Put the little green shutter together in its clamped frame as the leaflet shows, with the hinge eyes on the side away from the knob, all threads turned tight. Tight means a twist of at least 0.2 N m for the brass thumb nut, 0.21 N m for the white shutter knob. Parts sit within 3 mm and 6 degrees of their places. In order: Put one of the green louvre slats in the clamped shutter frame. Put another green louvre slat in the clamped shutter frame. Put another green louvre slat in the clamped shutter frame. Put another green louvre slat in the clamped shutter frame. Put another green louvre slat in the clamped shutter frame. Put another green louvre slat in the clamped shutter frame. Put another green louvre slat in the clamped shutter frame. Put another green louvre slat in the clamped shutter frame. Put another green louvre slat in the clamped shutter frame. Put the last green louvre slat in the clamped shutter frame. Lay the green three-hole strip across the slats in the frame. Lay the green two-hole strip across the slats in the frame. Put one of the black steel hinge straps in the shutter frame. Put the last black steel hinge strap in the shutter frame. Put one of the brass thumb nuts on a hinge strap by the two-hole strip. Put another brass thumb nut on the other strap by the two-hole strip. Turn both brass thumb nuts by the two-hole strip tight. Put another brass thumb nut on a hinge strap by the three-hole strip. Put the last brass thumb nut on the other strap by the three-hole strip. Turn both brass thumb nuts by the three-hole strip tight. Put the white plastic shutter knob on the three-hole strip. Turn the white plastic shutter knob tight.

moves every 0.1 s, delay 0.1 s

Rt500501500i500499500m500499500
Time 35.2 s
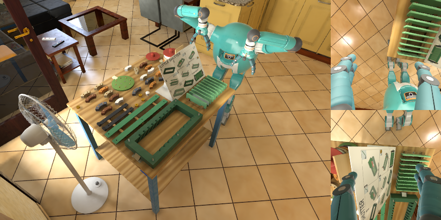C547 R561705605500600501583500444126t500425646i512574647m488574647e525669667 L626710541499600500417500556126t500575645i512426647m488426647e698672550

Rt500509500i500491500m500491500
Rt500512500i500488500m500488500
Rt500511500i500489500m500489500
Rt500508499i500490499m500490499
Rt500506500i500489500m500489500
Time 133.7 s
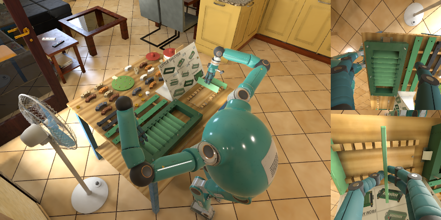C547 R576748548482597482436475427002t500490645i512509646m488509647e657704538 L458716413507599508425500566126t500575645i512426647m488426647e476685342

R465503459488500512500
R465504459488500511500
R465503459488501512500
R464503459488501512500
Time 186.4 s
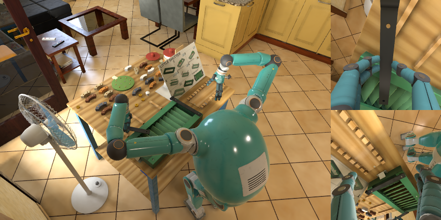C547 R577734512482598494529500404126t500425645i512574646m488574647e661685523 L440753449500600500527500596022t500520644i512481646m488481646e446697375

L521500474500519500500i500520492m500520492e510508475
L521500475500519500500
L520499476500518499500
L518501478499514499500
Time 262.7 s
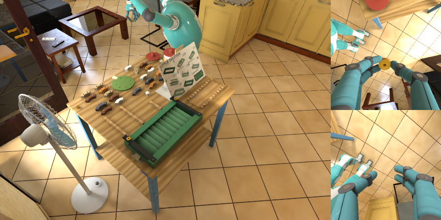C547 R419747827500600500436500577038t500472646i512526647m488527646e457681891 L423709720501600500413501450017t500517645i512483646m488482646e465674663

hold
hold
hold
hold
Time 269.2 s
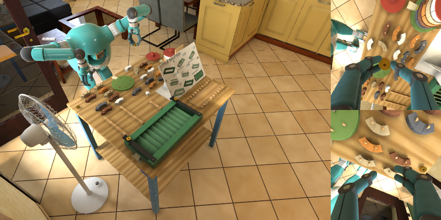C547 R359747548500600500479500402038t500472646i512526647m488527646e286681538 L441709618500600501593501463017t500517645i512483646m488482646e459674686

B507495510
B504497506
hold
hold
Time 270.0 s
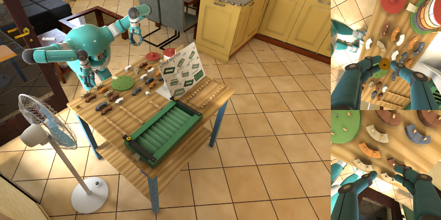C547 R363747545500600500489500401038t500472646i512526647m488527646e290681532 L443709618500600500594501466017t500517645i512483646m488482646e459674687

R489502486499457500500
R488502484499453500500e485508500
R487502483499452500500e486505502
R488502483500452500500
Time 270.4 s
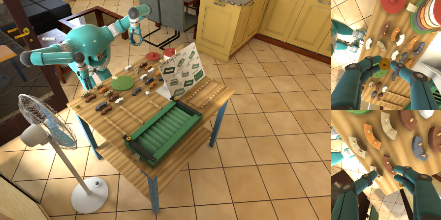C547 R359748539500600500546500411038t500472646i512526647m488527646e284685532 L443709618500600500594501466017t500517645i512483646m488482646e459675687

R488502484500452500500
R488502484499452500500
R487502483499452500500
R487502483499452501500
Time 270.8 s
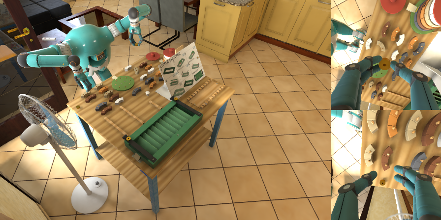C547 R353748532501600500593499463038t500472646i512526647m488527646e278688532 L443709618500600500594501466017t500517645i512483646m488482646e459675687

R488502483499452501500e490502503
R488502483499452500500
R488503484499452500500
R487508484500452500500
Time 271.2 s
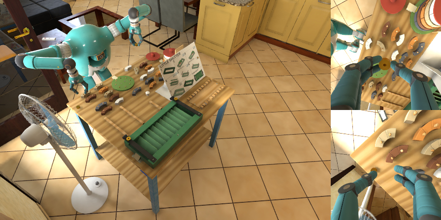C547 R348749525500600500594500533038t500472646i512526647m488527646e274690534 L443709618500600500594501466017t500517645i512483646m488482646e459675687

R488515484500453500500
R489524484499462500500
R490528485499473500500
R492524489499485500500
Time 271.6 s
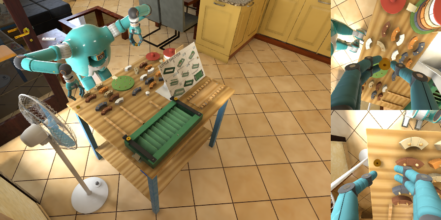C547 R343756518500600500554499584038t500472646i512526647m488527646e270694534 L443709618500600500594500466017t500517645i512483646m488482646e459675687

R494517493
R497508497500499500500
hold
hold
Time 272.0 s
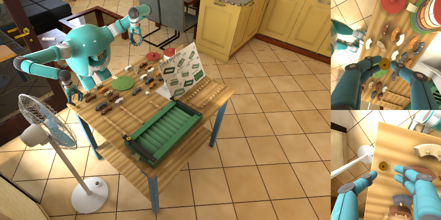C547 R340764514500600500542500591038t500472646i512526647m488527646e268695534 L443709618500600500594500466017t500517645i512483646m488482646e459675687

hold
hold
R499506499 Li500509497m500510496
R497513498
R496518497
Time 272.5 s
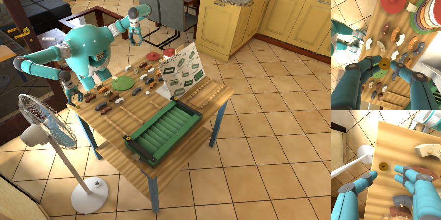C547 R339765514500600500542500591038t500472646i512526647m488527646e268696534 L443709618500600500594500466017t500517645i512484646m488482646e459675687

R496520498e502501499
R498517499e502499499 Lt500489496
R500510500t500504500i500496500m500496500
R500505500t500511500i500495500m500490500
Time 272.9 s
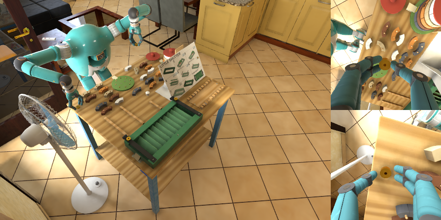C547 R338773513500600500542500591037t500472646i512526647m488526646e269696534 L443709618500600500594500466017t500518645i512484646m488482646e459674687

Rt500505500i500495500m500495500
Rt500505500i500495500m500495500
Rt500503500i500495500m500496500
Rt500504499i500498500m500498500
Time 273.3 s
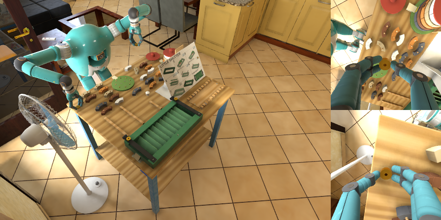C547 R338773513500600500542500591024t500479646i512520647m488519647e269696534 L443709618500600501594501466017t500518645i512484646m488482646e459674687

Rt500513495i500492497m500491497
Rt500518492i500488495m500487495
Rt500515494
Rt500513495
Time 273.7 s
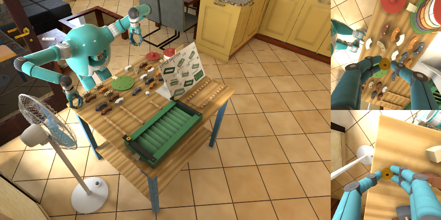C547 R338773513500600500542500591016t500484644i512517646m488517646e269696534 L443709618500600500594501466017t500518645i512484646m488482646e459674687

hold
R500499500 L500502500
R500493500 L500511501
R500485500 L500520502
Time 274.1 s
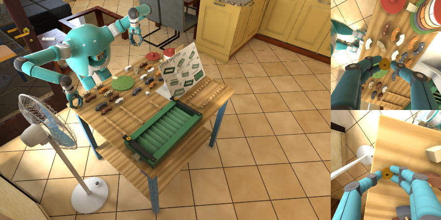C547 R338773513500600500542500591016t500484644i512517645m488517646e269696534 L443710618500600500594500466017t500518645i512484646m488482646e459674687

R500475500 L500524502
R500466500500499501500 L499523502499500500500
R500462501500497501500 L499515502
R501461502500494500500 L500505501
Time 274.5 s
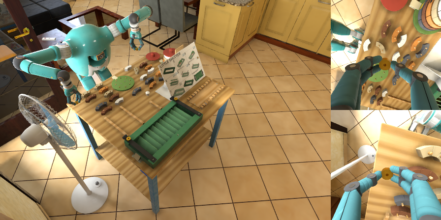C547 R338761513500600500541500591016t500484644i512517645m488517646e268695535 L442720618500600500594500466017t500518645i512484646m488482646e461678689

R505461508500489500500
R511461515500486500500
R517460523500485500500i500490497
R521460529500485501500e519484497
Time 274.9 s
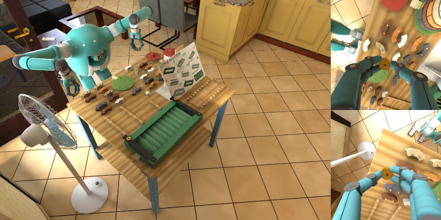C547 R342744518500600500525500597016t500484644i512517645m488517646e268692535 L443720619500600500594500466017t500518645i512484646m488482646e461678690

R522460531500485501500
R522460530500485500500t500512495
R522460530500485500500
R523460530500485500500
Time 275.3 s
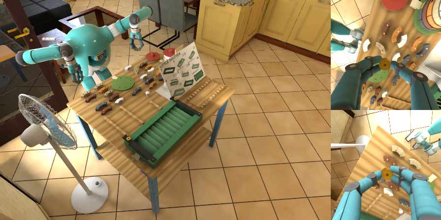C547 R351726531500600500503500600016t500484644i512517646m488517646e277685534 L443720619500600500594500466017t500518645i512484646m488482646e461678690

R523460530500485500500e529478503
R521462529501486500500t500511496i500491497m500489496e528477506
R516470522500489500500
R511481514500492500500
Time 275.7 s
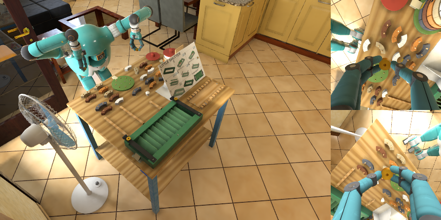C547 R361709543500600500481500598016t500484645i512517646m488517646e290676535 L443720619500600500594500466017t500518645i512484646m488482646e461679689

R505490507500495500500
Ri500492498
R500500500t500511496
Rm500490496
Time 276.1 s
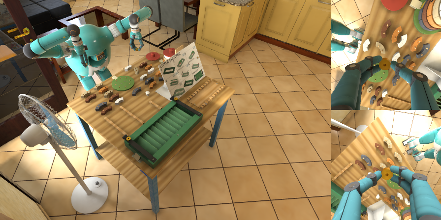C547 R363705546500600500475500597016t500483645i512517646m488517646e294673536 L443720619500600500594500466017t500518645i512484646m488482646e461679689

Rt500510496
Ri500493498m500491497
Rt500509497i500494498
B500502502
Rm500492497 B500505503
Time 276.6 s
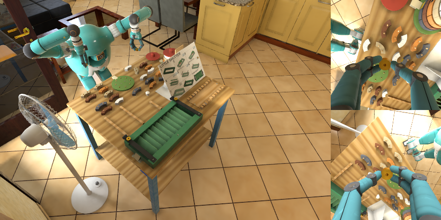C547 R363706546500600500475500597016t500483645i512517646m488516646e294673536 L443720619500600500594500466017t500518645i512484646m488482646e461679690

Rt500509497 B501507505
Rt500508497i500495498m500493498 B501510506
B501512508
B500515509
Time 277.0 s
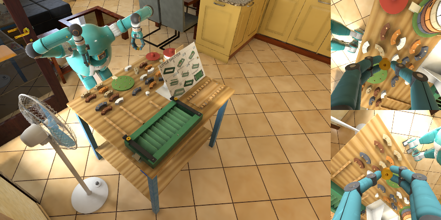C547 R367706548500600500474500597017t500483645i512517646m488516646e298673537 L445720622500600500594500467017t500518645i512484646m488482646e463679693

B500517511
B501519512
B501521513
B501523515
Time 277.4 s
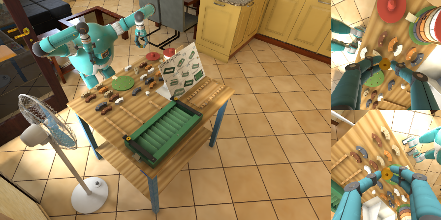C547 R376706554500600500471500596017t500483645i512517646m488517646e307673541 L452720630500600500595500470017t500518645i512484646m488482646e467679702

B501525516
B501527517
B501529518
B501530520
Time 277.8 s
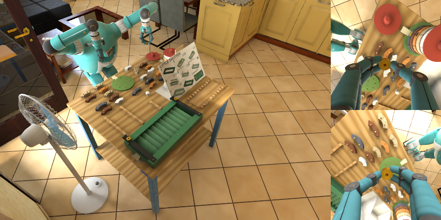C547 R389706563500600500466500594017t500483645i512517646m488517646e321673547 L462720643500600500597500475017t500518645i512484646m488482646e473679716

B501532521
B501534522
B501535522
B501536523
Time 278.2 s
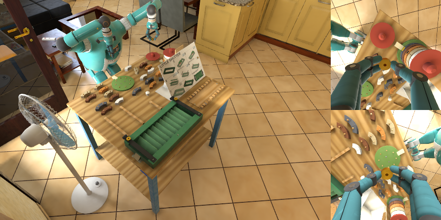C547 R406706576500600500460500592017t500483645i512517646m488517646e339673556 L473720661500600500598500481017t500518645i512484646m488482646e480679734

B501537524
B501538524
B501538524
B501539525
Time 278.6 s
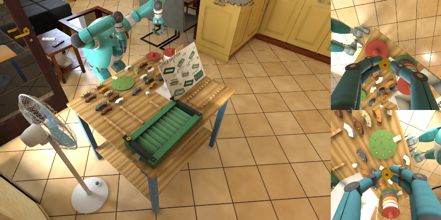C547 R424706593500600500454500589017t500483645i512517646m488517646e359673568 L485720682500600500599500488017t500518645i512484646m488482646e486679755

B501540526
B501540526
B501540526
B501540526
